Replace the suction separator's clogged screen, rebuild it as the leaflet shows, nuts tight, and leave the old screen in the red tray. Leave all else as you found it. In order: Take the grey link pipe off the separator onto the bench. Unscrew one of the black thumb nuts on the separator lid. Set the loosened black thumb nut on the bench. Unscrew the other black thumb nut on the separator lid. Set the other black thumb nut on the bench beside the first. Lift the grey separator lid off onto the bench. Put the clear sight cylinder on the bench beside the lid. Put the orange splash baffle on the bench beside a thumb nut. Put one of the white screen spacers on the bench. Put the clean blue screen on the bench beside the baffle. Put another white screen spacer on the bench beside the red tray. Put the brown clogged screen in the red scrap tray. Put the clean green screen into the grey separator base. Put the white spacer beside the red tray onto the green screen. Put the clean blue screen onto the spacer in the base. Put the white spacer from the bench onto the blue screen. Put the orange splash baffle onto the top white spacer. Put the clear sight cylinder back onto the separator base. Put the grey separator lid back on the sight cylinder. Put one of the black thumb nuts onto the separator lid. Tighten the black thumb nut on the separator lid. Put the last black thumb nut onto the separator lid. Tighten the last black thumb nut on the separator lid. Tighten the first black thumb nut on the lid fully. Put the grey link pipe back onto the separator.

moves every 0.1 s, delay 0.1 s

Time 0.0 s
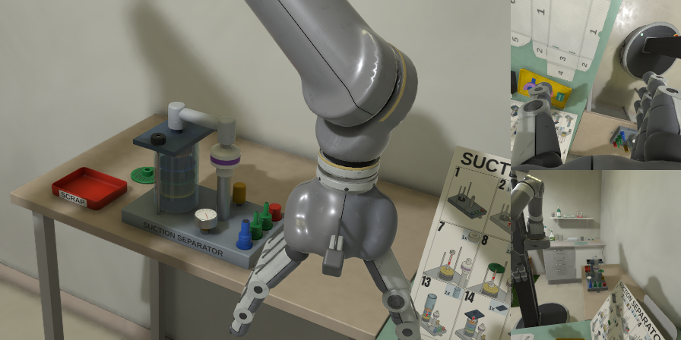C528 R533627406500600500403500522153t500408676i530590678m500590678r470590678e464507454

hold
B505500500
B518500500
B533500500
B542500500
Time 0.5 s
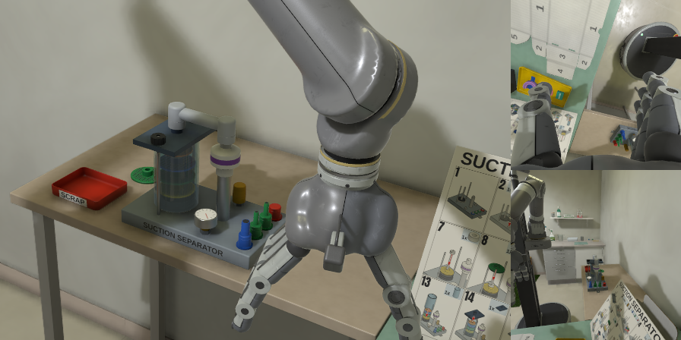C528 R534627410500600501403500522153t500408676i530590678m500590678r470590678e464507457

B542500500
B533500500
B517500500
hold
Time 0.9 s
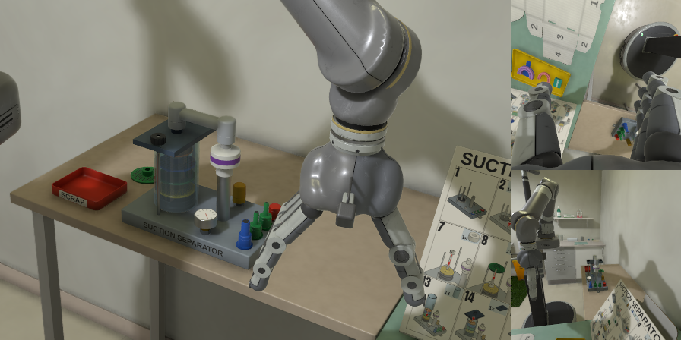C528 R538627427500600500403500522153t500408676i530590678m500590678r470590678e468507474

hold
hold
hold
hold
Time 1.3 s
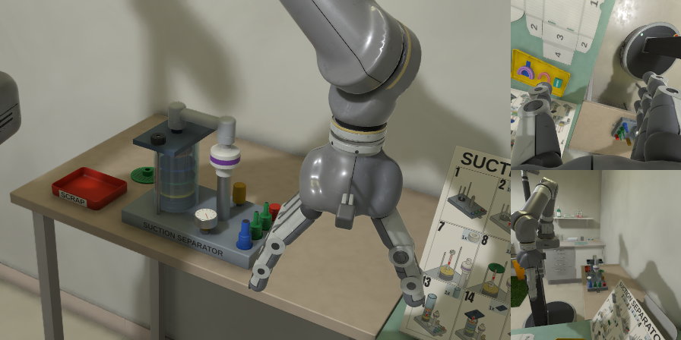C528 R538627426500600500403500522153t500408676i530590678m500590678r470590678e468507475

hold
R497498505500494500500t500501500i500499500m500499500r500499500
R495497514500486500500t500510500i500490500m500490500r500490500
R490495526500479500500t500512500i500488500m500488500r500488500
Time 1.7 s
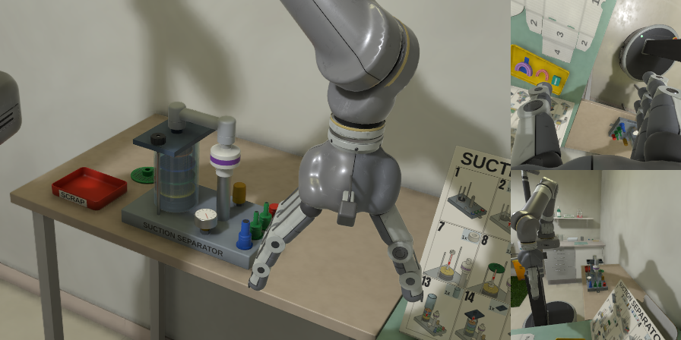C528 R537627428500600500401500516153t500409676i530589678m500589678r470589678e468506475

R486493535500472500500t500511499i500489499m500489499r500489499
R483492540500465500500t500508499i500490499m500490499r500490499
R482492544500459500500t500507500i500489500m500489500r500489500
R482492544500456501500t500506500i500488500m500488500r500488500e475479504
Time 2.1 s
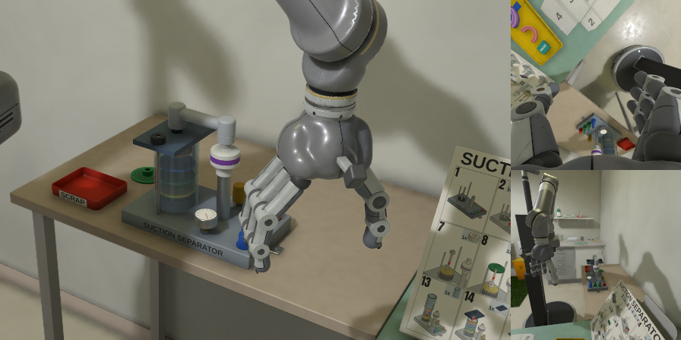C528 R530624444501600500405500469128t500422676i530573678m500573678r470573678e460498479

R482492544500456501500t500507500i500488500m500488500r500488500e476482502
R483493544500457500500t500507499i500488500m500488500r500488500
R482494545501456501500t500508499i500488500m500488500r500488500
R482493545501456501500t500509499i500488500m500488500r500488500
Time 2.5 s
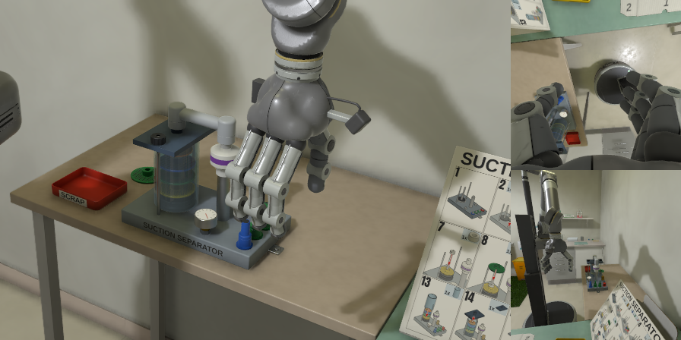C528 R522621463501600500447500416106t500430676i530559678m500559678r470559678e448489481

R482494544500457501500t500510500i500488500m500488500r500488500
R482494544500457500500t500510500i500488500m500488500r500488500
R482494544501456500500t500511500i500488500m500488500r500488500
R482495544500456501500t500511500i500488500m500488500r500488500
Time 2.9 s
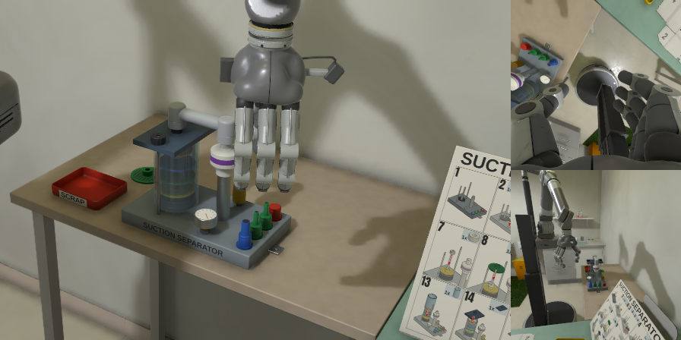C528 R513618483501600500512500401081t500440676i530545678m500545678r470545678e439484484

R482495544500457501500t500511500i500495500m500495500r500495500e487495502
R483496545500457501500t500512500i500495500m500495500r500495500
R482496544501456501500t500512500
R482496544501456501500t500512500
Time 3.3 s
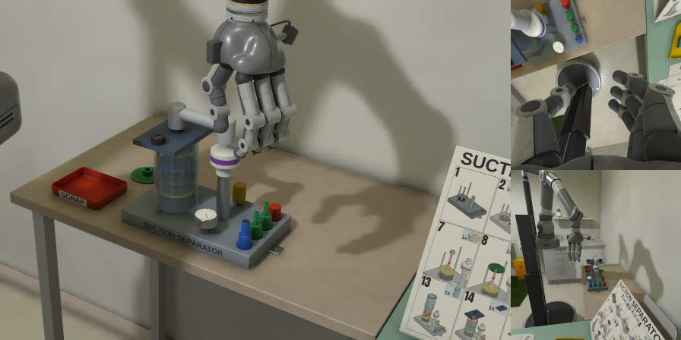C528 R504616502500600499572499430060t500453676i530536678m500536678r470536678e433481485

R482497544501456500500t500503500i500497500m500497500r500497500
R482498544500456500500t500511498i500493499m500493499r500493499
R482498545500456500500t500502500i500499500m500499500r500499500
R482499545500457501500t500512498i500496499m500496499r500496499
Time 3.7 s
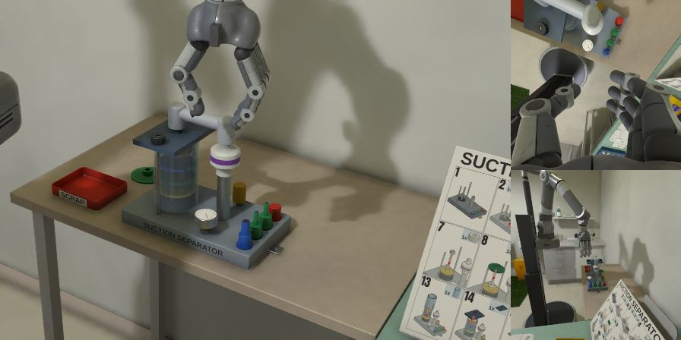C528 R494614524501600500600499501044t500463675i530531678m500531678r470531678e429480489

R482500544500457501500t500500501i500503500m500503500r500503500e505502505
R483502544501456501500
R483503544501457500500
R483506545501463500500
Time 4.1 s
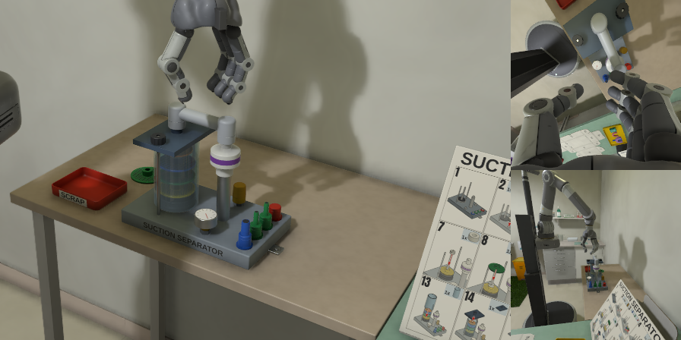C528 R487615541500600500583500556045t500465676i530533678m500533678r470533678e431481492

R482510543501469500500
R485514537501477500500
R489516528502484499500
R493517517503492499500
